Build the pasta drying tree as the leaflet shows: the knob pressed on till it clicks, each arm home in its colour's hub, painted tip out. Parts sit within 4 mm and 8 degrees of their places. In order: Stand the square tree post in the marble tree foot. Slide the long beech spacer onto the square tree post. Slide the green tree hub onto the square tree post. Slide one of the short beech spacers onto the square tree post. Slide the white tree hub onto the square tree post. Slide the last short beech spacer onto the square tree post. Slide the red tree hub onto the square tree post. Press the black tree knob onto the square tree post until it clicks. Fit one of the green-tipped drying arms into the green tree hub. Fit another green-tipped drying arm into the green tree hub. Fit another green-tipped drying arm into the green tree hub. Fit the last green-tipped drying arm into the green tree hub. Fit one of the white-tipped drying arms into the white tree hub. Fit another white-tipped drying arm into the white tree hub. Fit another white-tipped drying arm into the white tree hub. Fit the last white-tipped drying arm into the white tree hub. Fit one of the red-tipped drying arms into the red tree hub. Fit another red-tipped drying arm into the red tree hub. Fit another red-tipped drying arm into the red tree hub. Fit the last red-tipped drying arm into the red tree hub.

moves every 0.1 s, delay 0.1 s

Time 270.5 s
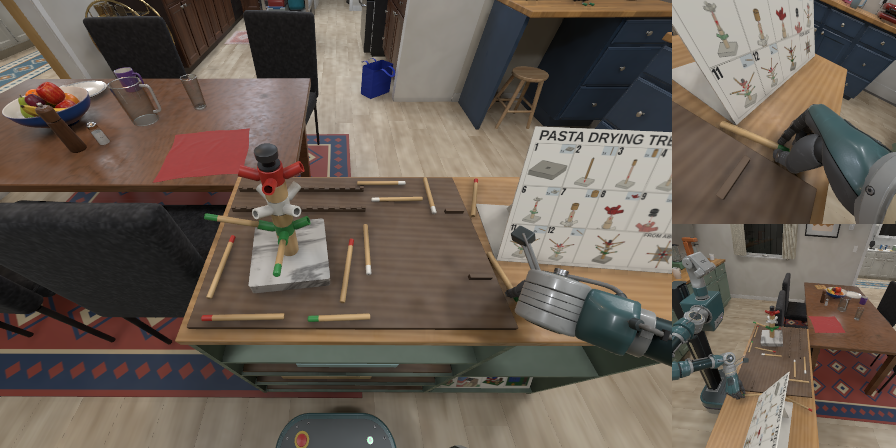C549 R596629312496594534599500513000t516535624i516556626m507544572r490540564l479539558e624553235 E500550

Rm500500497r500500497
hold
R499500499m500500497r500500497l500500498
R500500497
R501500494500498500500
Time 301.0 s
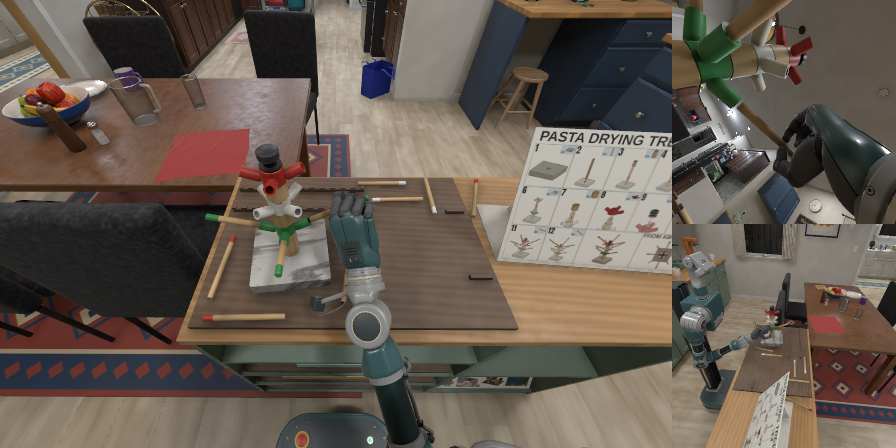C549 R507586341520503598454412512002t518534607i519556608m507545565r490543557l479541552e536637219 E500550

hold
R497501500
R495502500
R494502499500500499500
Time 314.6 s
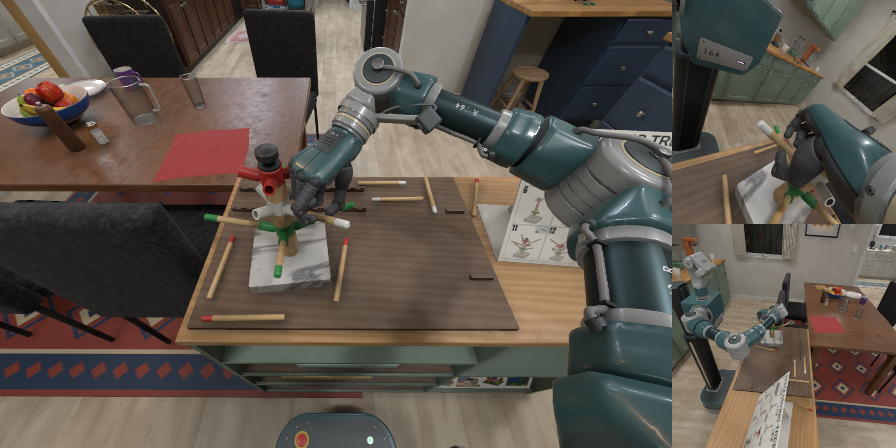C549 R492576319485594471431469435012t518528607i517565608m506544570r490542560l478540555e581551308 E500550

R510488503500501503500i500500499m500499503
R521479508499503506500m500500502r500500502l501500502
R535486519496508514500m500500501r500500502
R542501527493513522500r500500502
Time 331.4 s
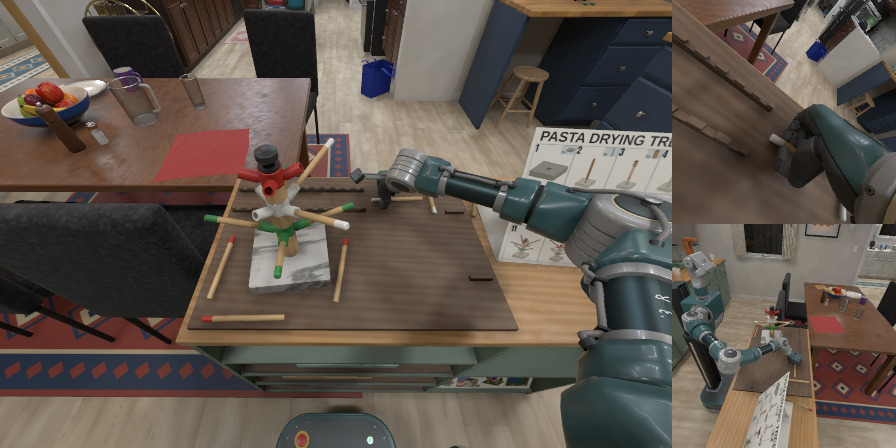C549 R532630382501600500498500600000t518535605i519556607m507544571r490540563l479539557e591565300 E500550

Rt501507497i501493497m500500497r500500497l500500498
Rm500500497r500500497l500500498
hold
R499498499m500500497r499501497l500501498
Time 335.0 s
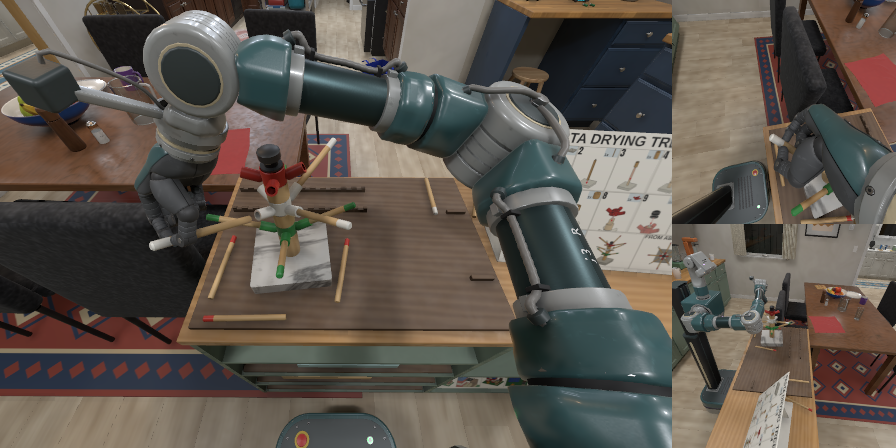C549 R447570302503586448419533549001t518535606i519556608m507545563r490542556l478541551e547541318 E500550

hold
hold
hold
hold
R500500501502500499500
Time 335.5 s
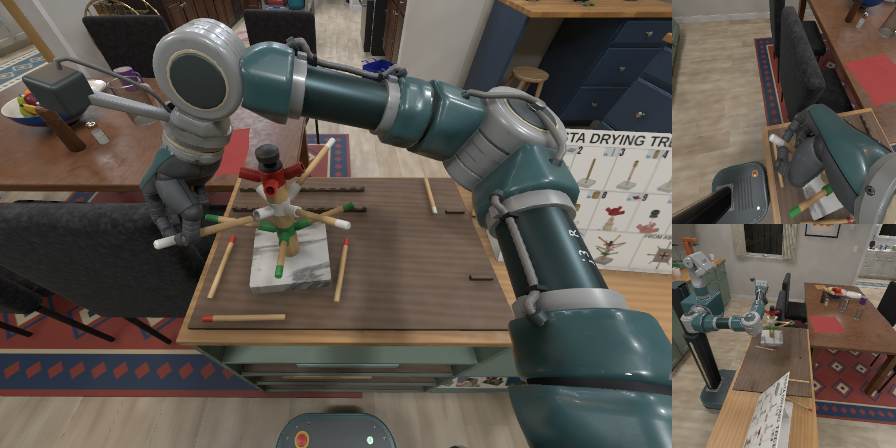C549 R447570302503586448419532549001t518535606i519556608m507545563r490542556l478541551e547542318 E500550

R501501502503500498500
R502502503
R503503504501500499500
R504503505
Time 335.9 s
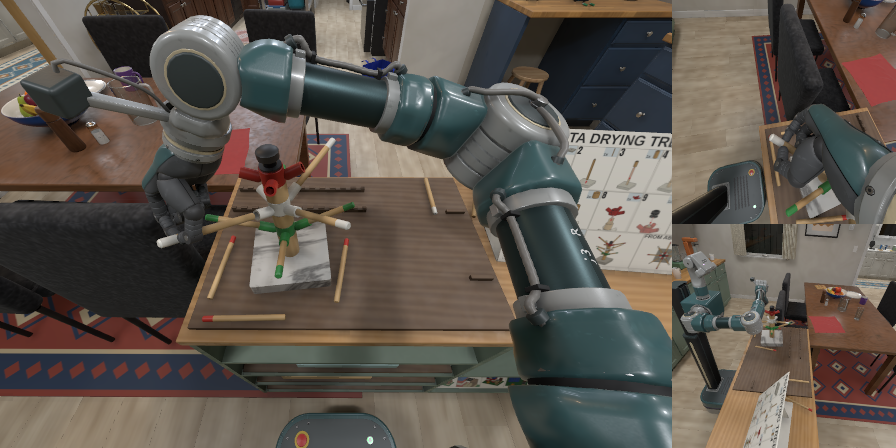C549 R448571303504587451420532550001t518535606i519556608m507545563r490542556l478541551e547541318 E500550

R504503504
hold
hold
hold
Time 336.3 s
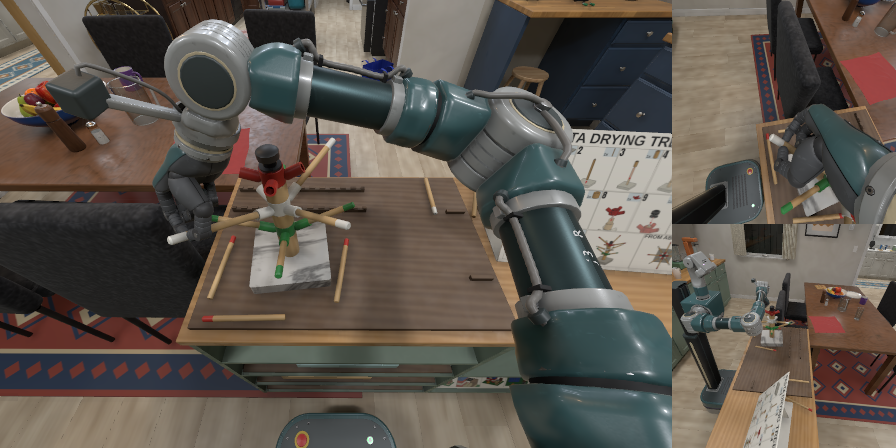C549 R450572305504587451420532550001t518535606i519556608m507545563r490542556l478541551e549542318 E500550

hold
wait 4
R502503503
R506506507
R508507509
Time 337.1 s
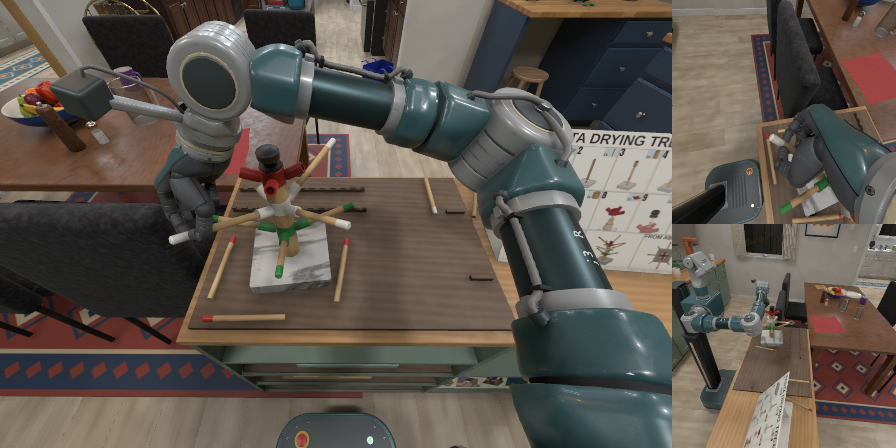C549 R450572306504587451420532550001t518535606i519556608m507545563r490542556l478541551e549542318 E500550

R508506508
R504503505
R501501501
R499500499
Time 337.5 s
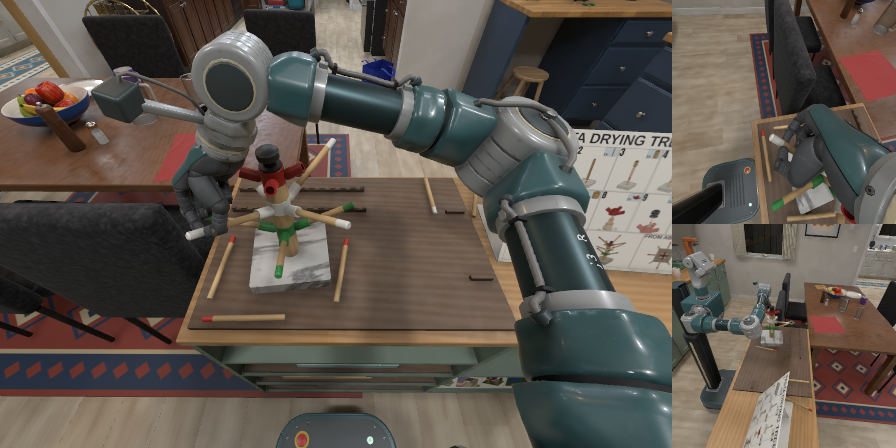C549 R453574309504587451420532550001t518535606i519556608m507545563r490542556l478541551e552545318 E500550

hold
hold
Rt501503499i501496498
Rt499500500i500499500
Rt500499500i500501500
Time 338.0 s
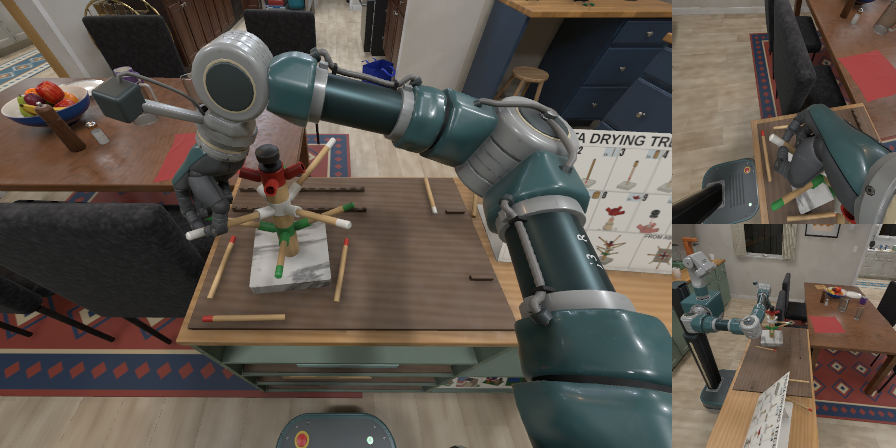C549 R453574309504587451420532550001t518534606i519556608m507545563r490542556l478541551e552545318 E500550

Rt500498500i500502500
Rt500498499i500502499
Rt500497500i500503500
Rt500494501i499507500m500499504r500500503l500500502
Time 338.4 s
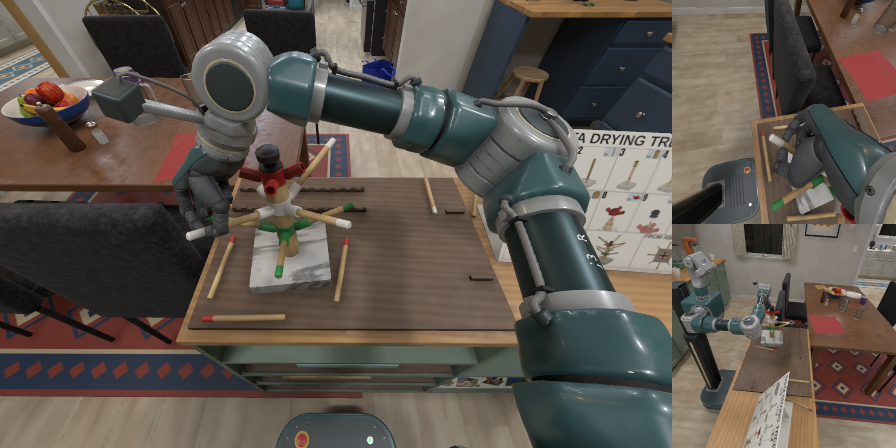C549 R453574309504587451420532550005t518532606i518559608m507545563r490542556l478541551e552545318 E500550

Rt500496500m500498507r500499504l500499503
Rt500498500m500498507r500497504l501498506
Rm500500506r500498505l500499504
R498490503500501499500m500501505r500500504
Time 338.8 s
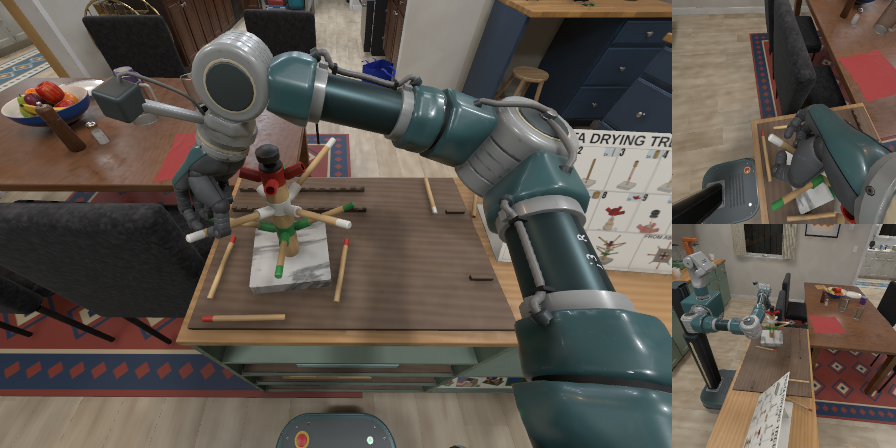C549 R453574309504587451420532550011t517528606i518565608m507542570r490540560l479540555e552545318 E500550

R496473509500504499500r500500504l500500502
R496457518501508498500e492469496
R500447525502513497500r500500502
R507444531502517495500l500500502
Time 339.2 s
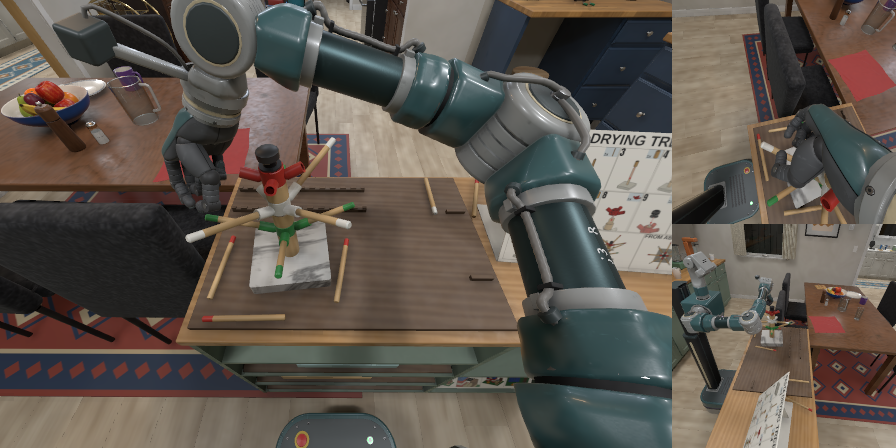C549 R452562314502587451425534556012t518528606i518565608m507544574r490540565l478540558e550538317 E500550

R515447533502520494500r500500501
R526460534502522494500
R540478532502523494500l501499501
R551497529503524494500
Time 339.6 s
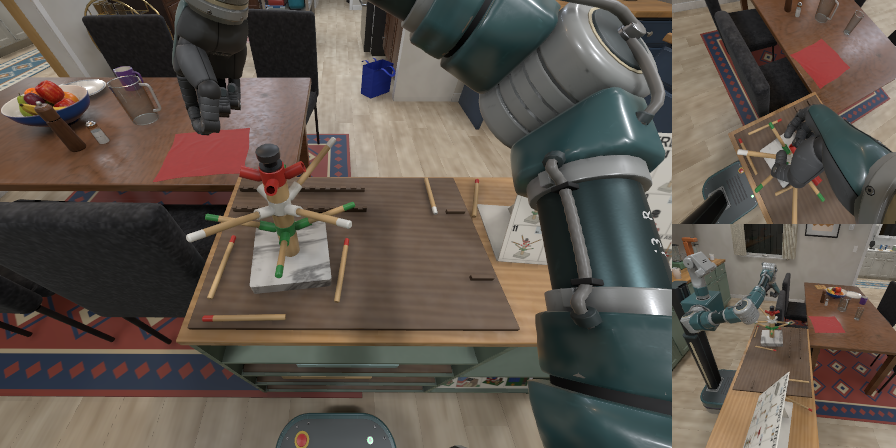C549 R460544328495589454446537576012t518528606i518565608m507544574r490540566l478540559e550524314 E500550

R555512523503525493500e543497489
R555522518503526493500e543499488
R553525515503527492500
R551526515502528492500
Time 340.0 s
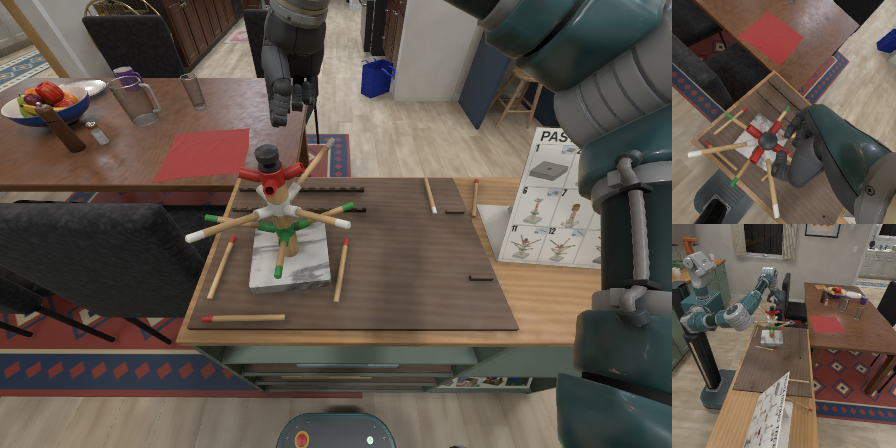C549 R481549338488591461480537591012t518528606i518565608m507544574r490540566l479539560e566522309 E500550

R550526515502528492500
R550526515503528492500
R551526514503528492500e527504486
R551525514503528492500
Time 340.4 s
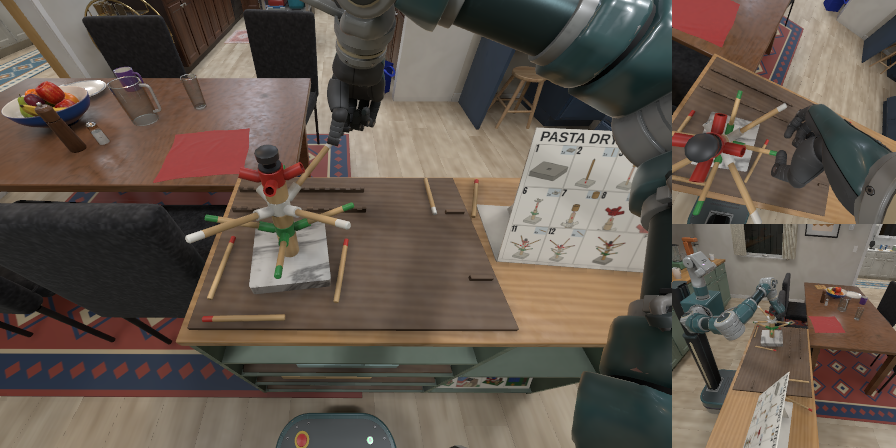C549 R502559344483594470520533592012t518528606i518565608m507544574r490540566l479539560e579525304 E500550

R551525514503528492500
R550525515503528492500
R550525515502528492500
R550526515502528492500e513508493
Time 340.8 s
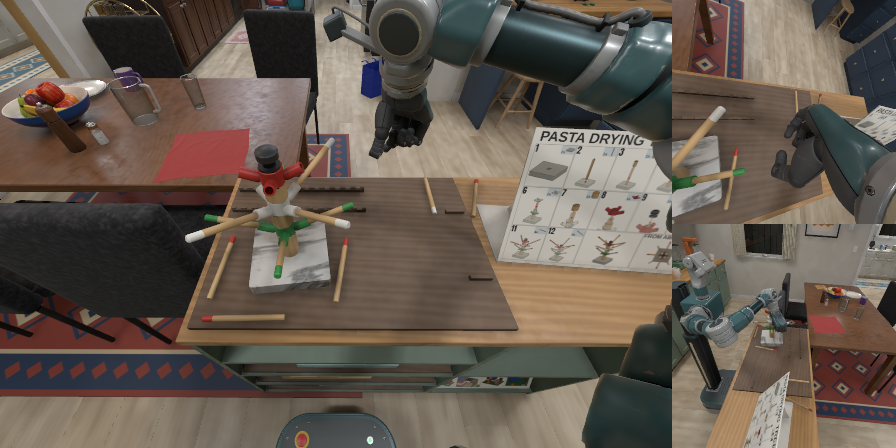C549 R523570351483597481557526578012t518528606i518565608m507544574r490540566l479539560e588527299 E500550

R550527515503528492500e511508494
R548529517503527492500e508510497
R545533519503526493500e505515501
R541539522502525493500e499516506
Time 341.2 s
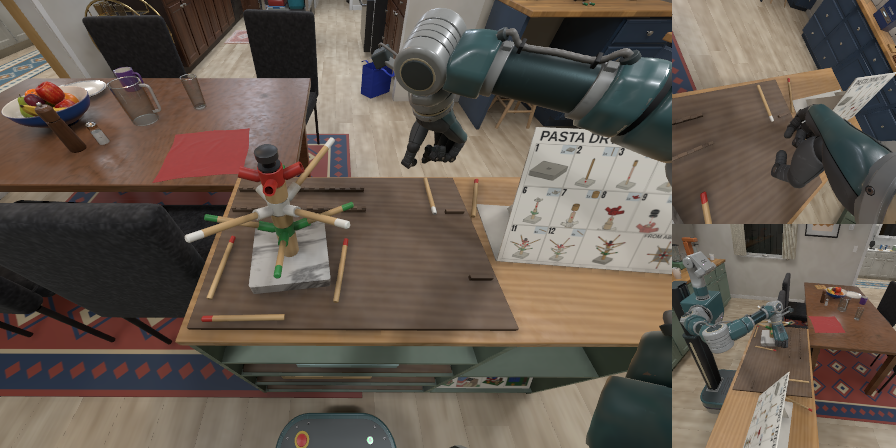C549 R543581358487599490584516551012t518528606i518565608m507544574r490540566l479539560e593531297 E500550

R536544523502525493500
R530547526503524493500
R524550527503522493500
R519552528502520494500
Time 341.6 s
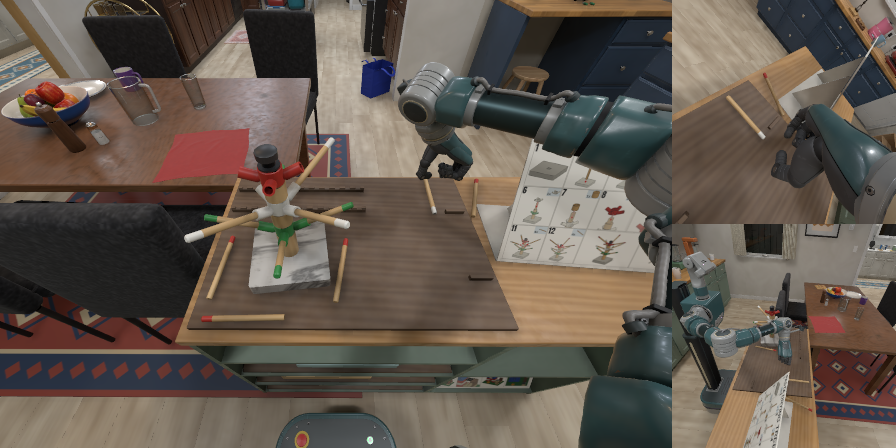C549 R558599368494600496598507520012t518528606i518565608m507544574r490540566l479539560e591538300 E500550

R516553528502518494500e471530522
R514547524502514495500e472527519
R512538519502509497500e478522513
R508524511502505498500
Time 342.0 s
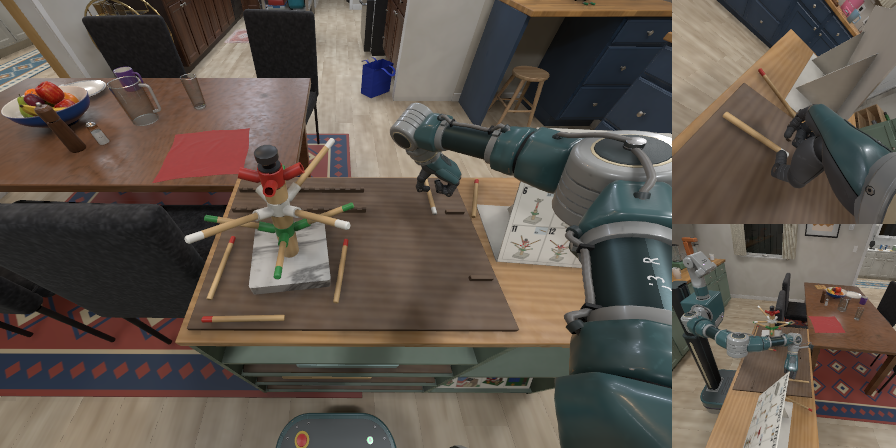C549 R565619379500600499600500497012t518528606i518565608m507544574r490540566l479539560e581550308 E500550

R504511505
hold
hold
hold
hold
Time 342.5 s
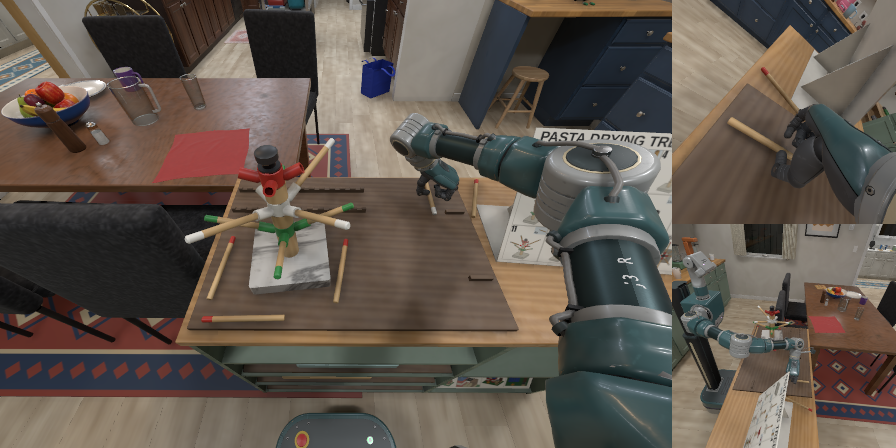C549 R567624382502600500600498494012t518528606i518565608m507544574r490540566l479539560e577553310 E500550

hold
R498498499
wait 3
R500507499
R500514498499499501500
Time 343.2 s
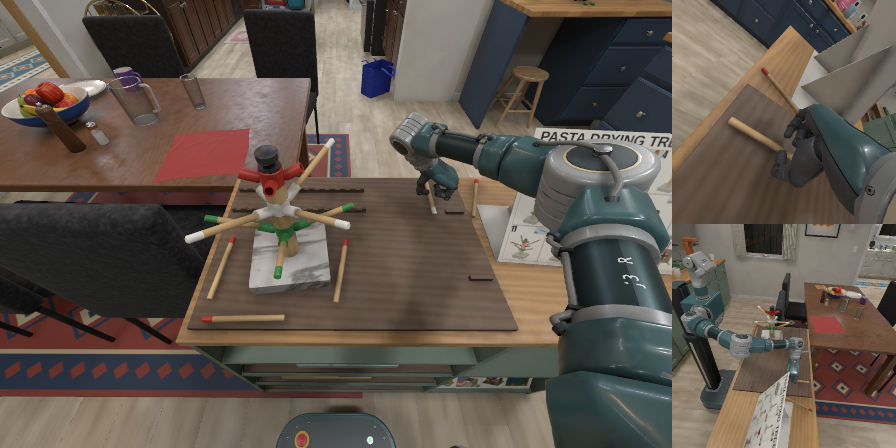C549 R567623382502600500600498494012t518528606i518565608m507544574r490540566l479539560e577553310 E500550

R500517498
R499513499
R499507499
hold
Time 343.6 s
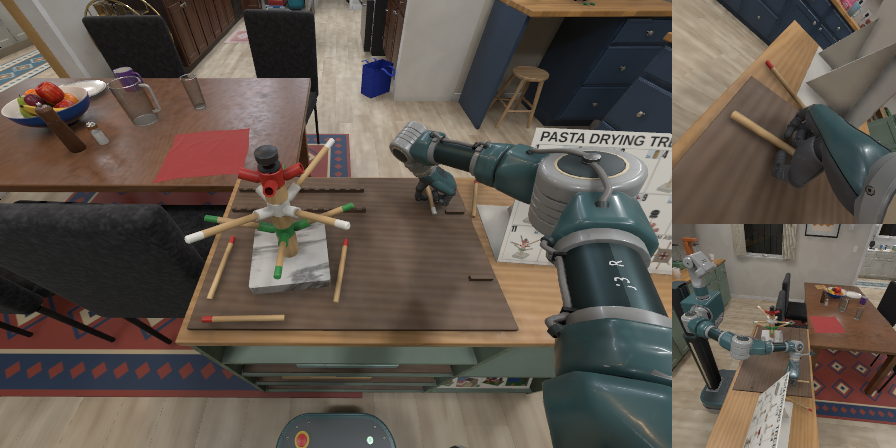C549 R567629381501600499600499495012t518528606i518565608m507544574r490540566l479539560e576556310 E500550

hold
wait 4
R500500498
hold
hold
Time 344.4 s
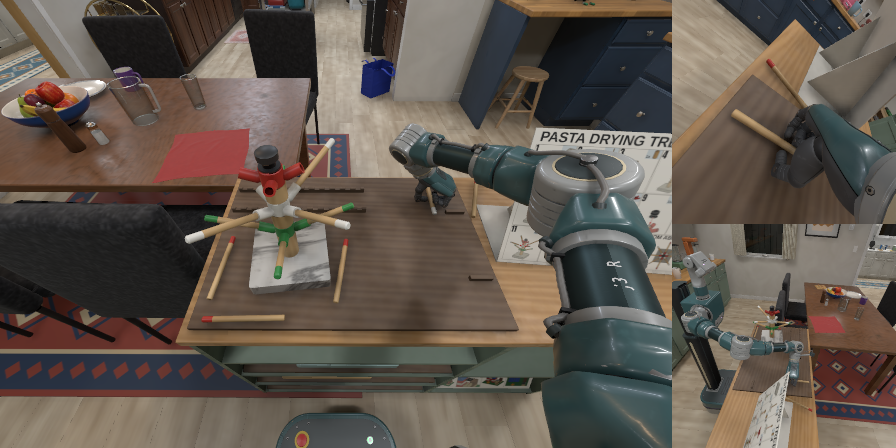C549 R567630381501600499600499495011t518528606i518565607m507544574r490540566l479539560e577557311 E500550

R499500499
Rt500503500i500498500
Rt500505500i500496500
hold
Rt500503500i501496501
Rt500502500i501496501
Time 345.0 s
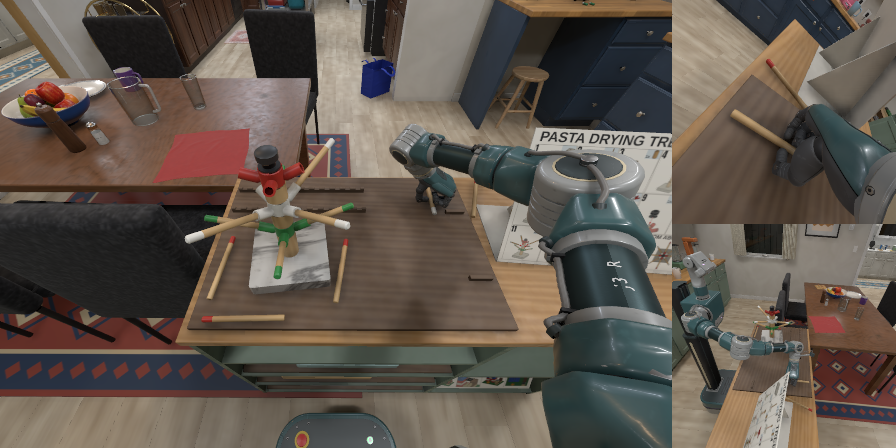C549 R567630381501600499600499495006t518532606i518562607m507544574r490540566l479539560e577557311 E500550

Rt500502500i501496500
Rt500502500i500495500
Rt500503500i500495500
Rt500499499i500499499
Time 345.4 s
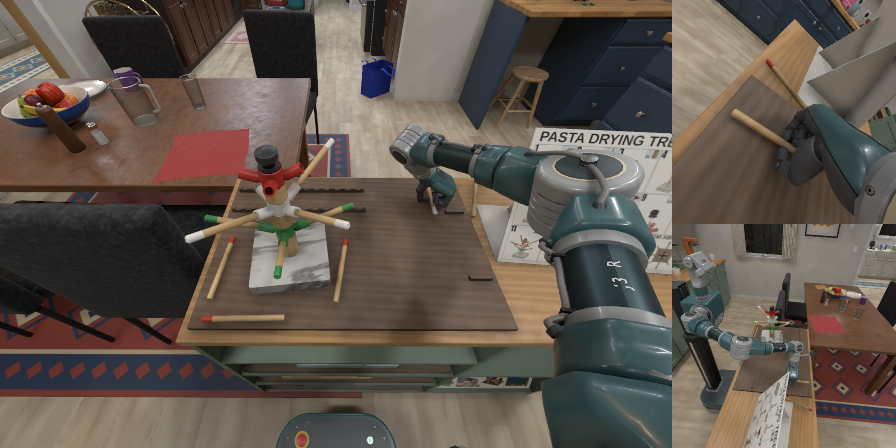C549 R568630381501600500600499495002t518534606i519559608m507544574r490540566l479539560e577557311 E500550

Rt501502498i501497498m500500498r500500498l500501498
Rt501506496i501494496m500500497r500500497l501500497
hold
Rt500507497i501493497m500500497r500500497l501500497
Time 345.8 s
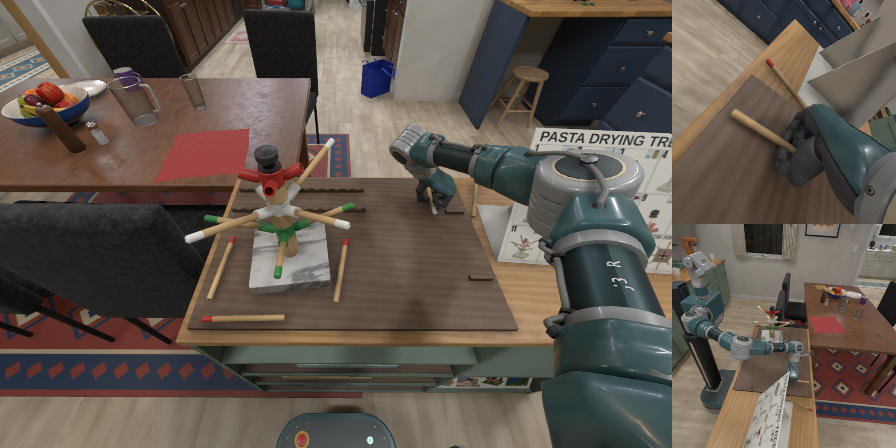C549 R567630381501600499600499495001t518535605i519558607m507544572r490540564l479539558e576557311 E500550

R499499499i501494498m500500497r500500497
Rm500500497l500500497
Ri501493497m500500497r500500497l500500498
Rt501507497m500500497l500500498
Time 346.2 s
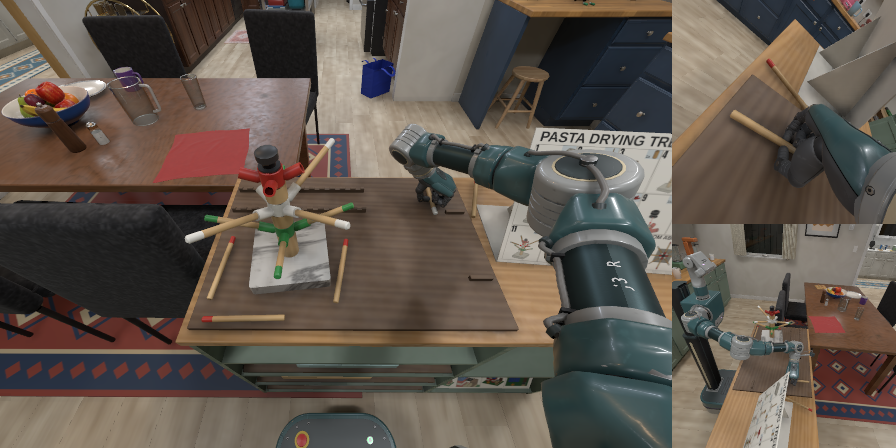C549 R567630381501600499600499495000t517535605i519557607m507544569r491540561l479539555e577557311 E500550

Rm500500497r500501497l500501498
R499495499
R499488499500499500500m500500497l500501498
R494478500498494502500m500501498r499501499
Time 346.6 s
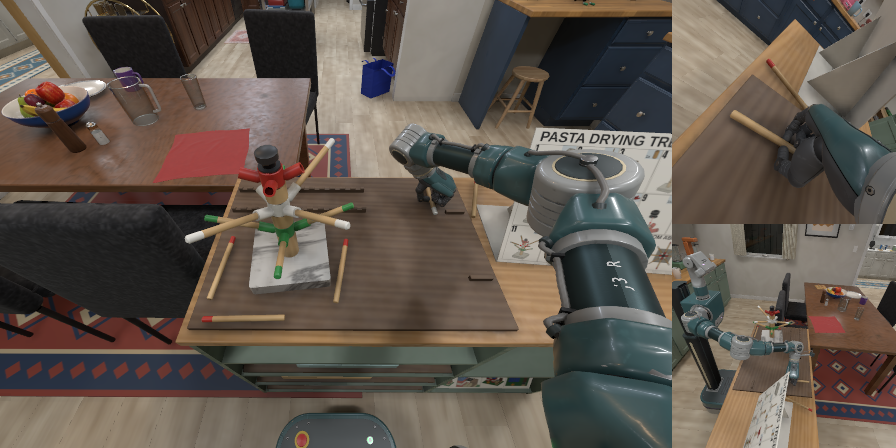C549 R567630381501600499600499495000t518535606i519557607m507544565r491540558l479540553e577557310 E500550

R486470502494487504500
R475466505491480506500
R465469507488475508500m500501499r500501499l500501499e485484507
R459474508488472509500e481485508
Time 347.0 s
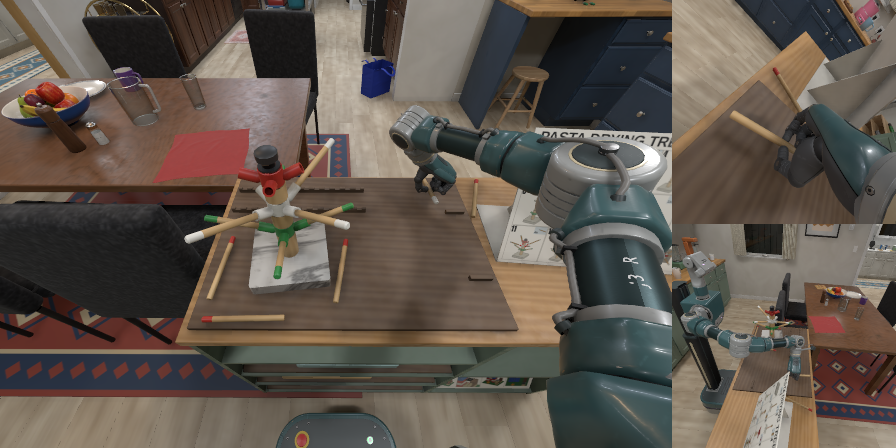C549 R562619382496600492599505511000t518535606i519557607m507545563r490541557l479541551e577552310 E500550

R457478508488469509500
R459480508489468508500
R461482507489467508500
R463483507490467507500
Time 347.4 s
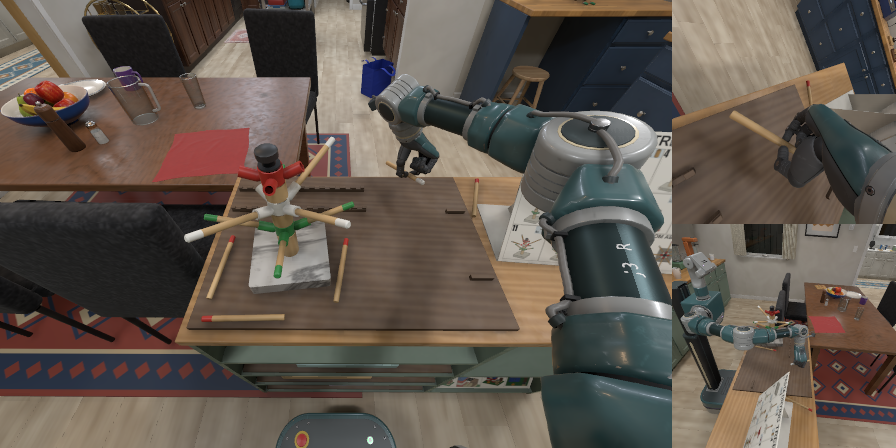C549 R546609385492596472585521548001t518535606i519557607m507545562r490542556l478541551e570546313 E500550

R464484506491466507500
R464484506492466507500
R464485505493466506500
R465485504494465506500e474498506
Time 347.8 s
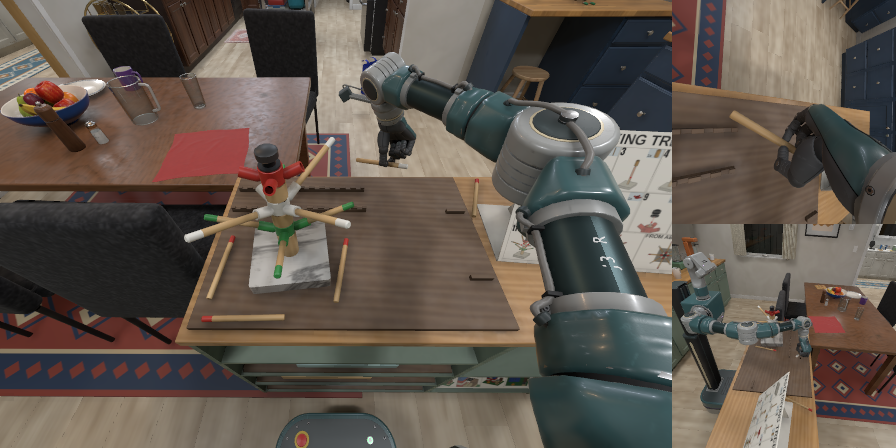C549 R532603388499590457553537576001t518535606i519557607m507545562r490542556l478541551e561545316 E500550

R465485504494465506500e470497505
R473487503496472505500
R485494500498485502500
hold
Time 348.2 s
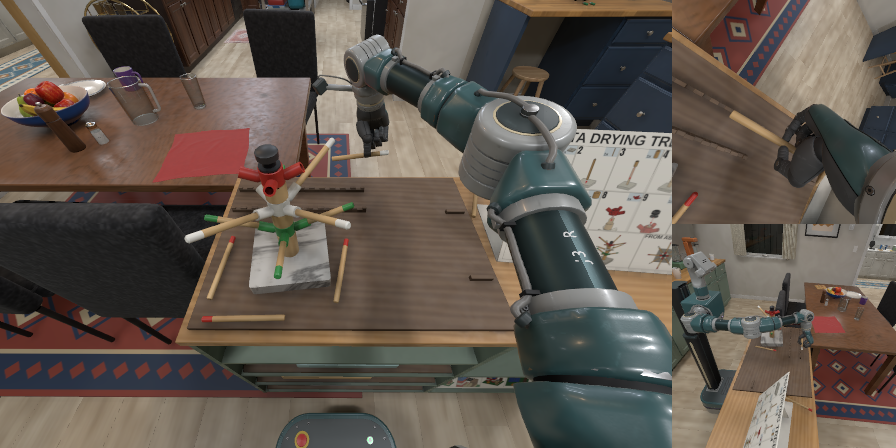C549 R519597390514587452512547588001t518535606i519557607m507545562r490542556l478541551e551544318 E500550

hold
R500499499
hold
hold
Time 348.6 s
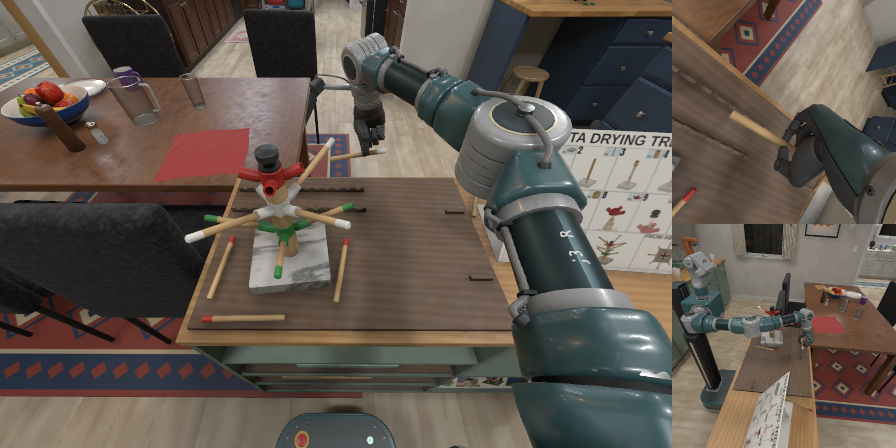C549 R519597390515586452508547588001t518535606i519557607m507545562r490542556l478541551e550544318 E500550

R486494499499486502500
R473488500499472504500
R464485499499465505500
R465486497499465505500
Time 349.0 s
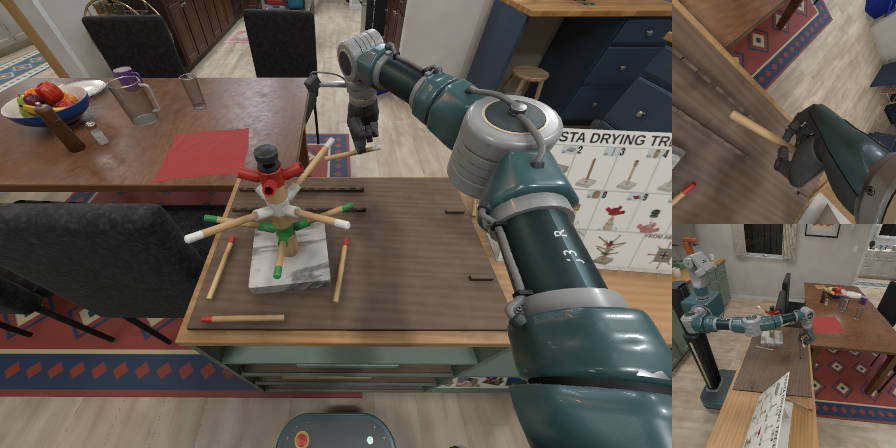C549 R514595390521586454491548587001t518535606i519557607m507545562r490542556l478541551e547544318 E500550

R467486494500464505500
R467487493501464505500
R467486491502464504500e487496498
R466487489503464504500e489495499
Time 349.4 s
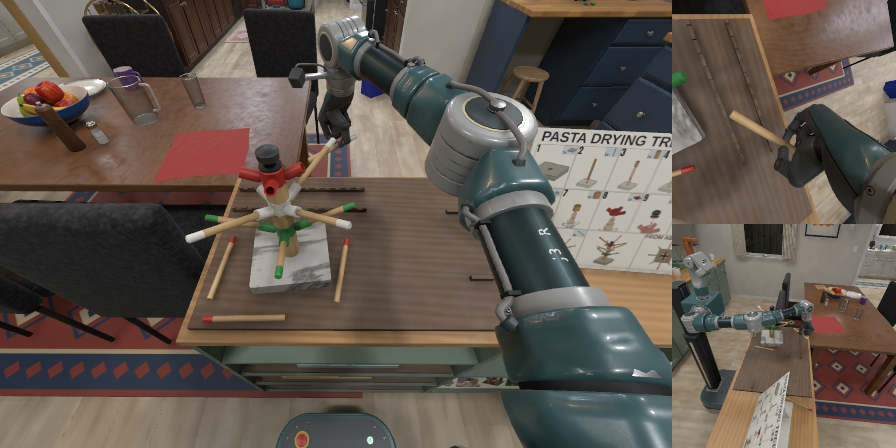C549 R502590390535588468448547571001t518535606i519557607m507545562r490542556l478541551e540543319 E500550

R467487486504464504500e494496500
R468488484504465505500e497499500
R468488483505465505500e500500499
R468488481507466505500e503499500
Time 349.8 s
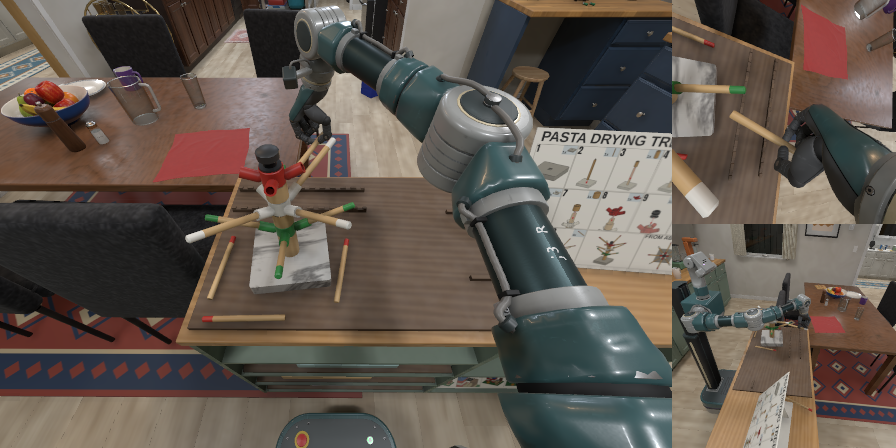C549 R489585386541591491417541538001t518535606i519557607m507545562r490542556l478541551e538541318 E500550

R467489479507466505500
R468489478508466505500
R467489478508467505500
R466489477509467505500
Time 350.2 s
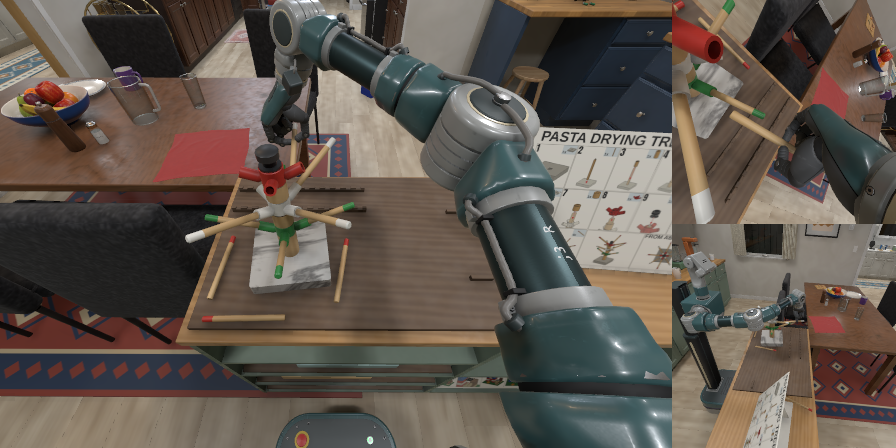C549 R475581380533593518406534498001t518535606i519557607m507545562r490542556l478541551e540541318 E500550

R464489475509468505500
R462488474510468505500e492501500
R461488472510470506500e491500500
R462488470510473505500
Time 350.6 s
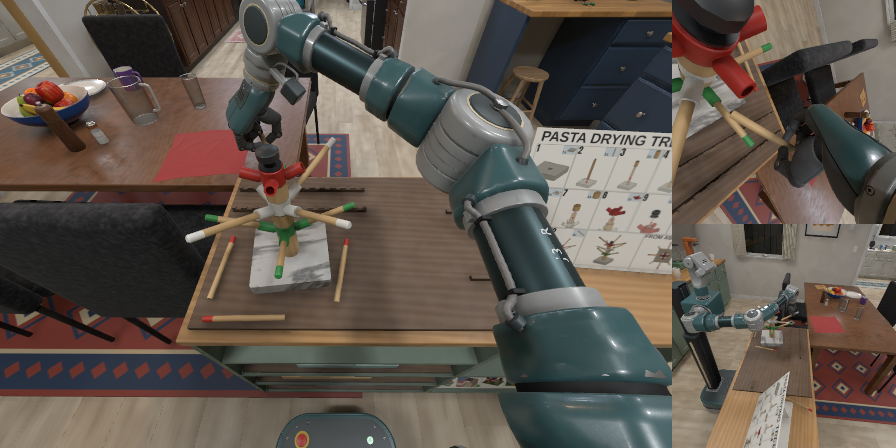C549 R461576371513591540413530460001t518535606i519557607m507545562r490542556l478541551e539542319 E500550

R468491469508479504500
R476492473505486503500
R487496482502493501500
hold
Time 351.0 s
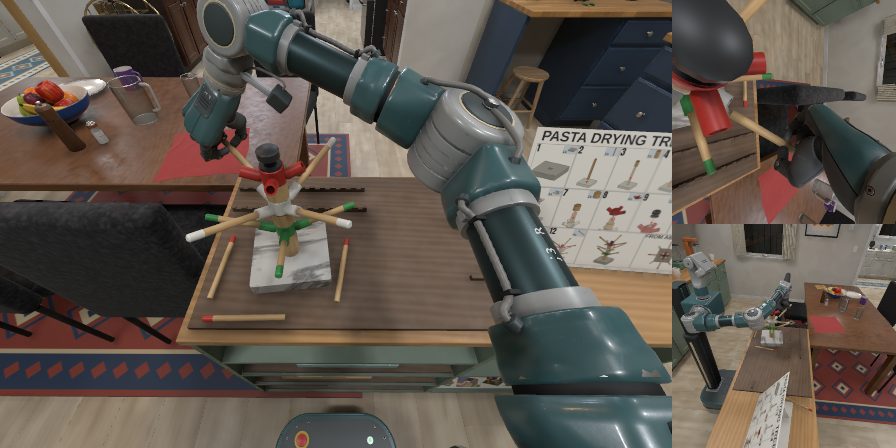C549 R447572361494586551427531439001t518535606i519557607m507545562r490542556l478541551e536542319 E500550

R499500498
hold
hold
R502500498
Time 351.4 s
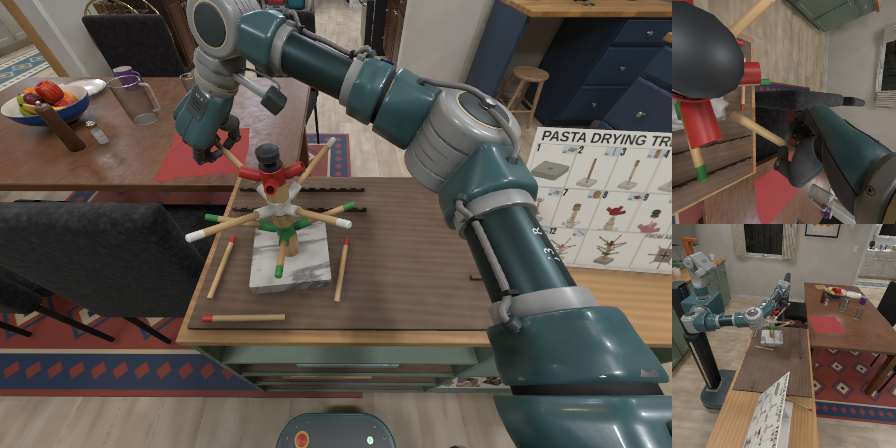C549 R445572359493585551429532437001t518535606i519557607m507545562r490542556l478541551e535542318 E500550

R503500496500501501500
R504501495
R505502495
R505503495
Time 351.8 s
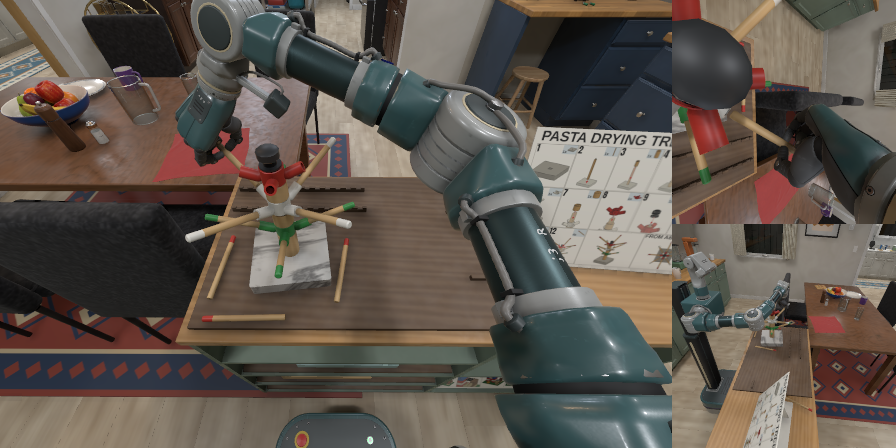C549 R447572358492585551428531438001t518535606i519557607m507545562r490542556l478541551e537543319 E500550

R504503495
R502502496
hold
hold
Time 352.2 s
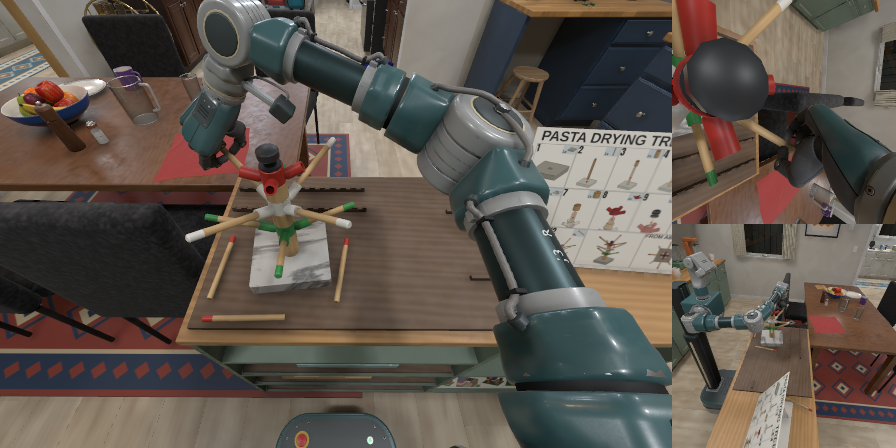C549 R448573357492585551428531438001t518535606i519557607m507545562r490542556l478541551e540544319 E500550

hold
R504503495
R508505492
R511507491501500501500
R509505491
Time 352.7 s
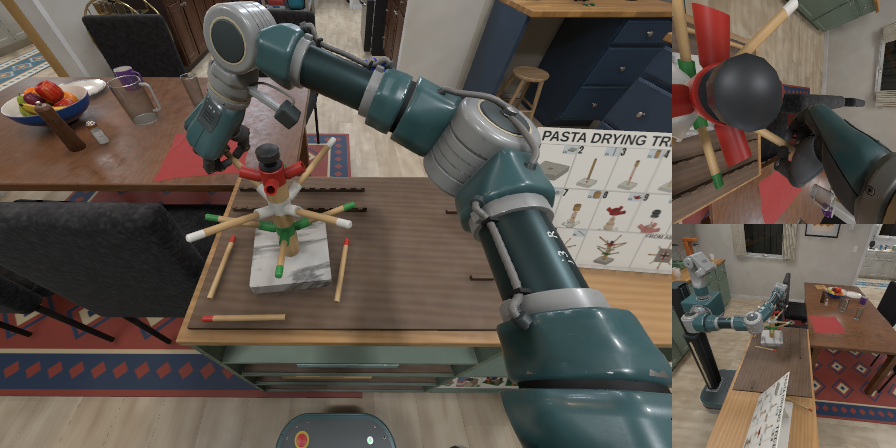C549 R450575355492585551428531438001t518535606i519557607m507545562r490542556l478541551e542544319 E500550

R506503494500500500500
R501501497
hold
hold
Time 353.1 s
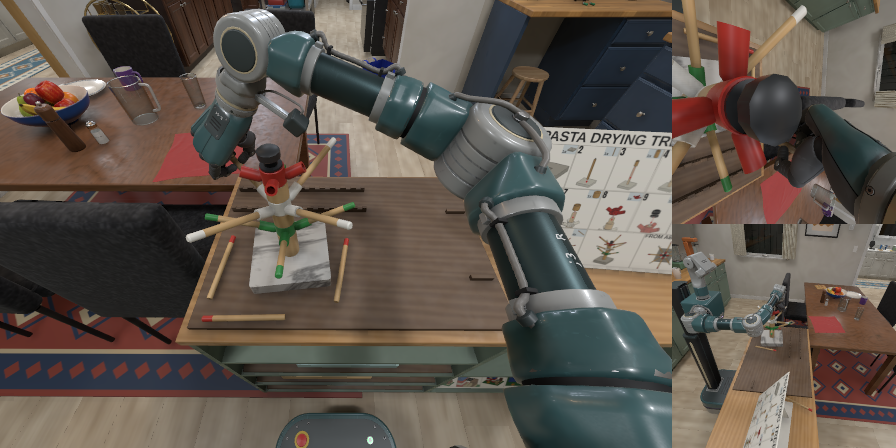C549 R452576353492585552428531438001t518535606i519557607m507545562r490542556l478541551e546546319 E500550

hold
Rt500506497i501494497r500501500
Rt500503499i500497499
Rt500499500i500501500r500499500
Rr500499500
Rt500498500i500502500
Rt501497501i500502500
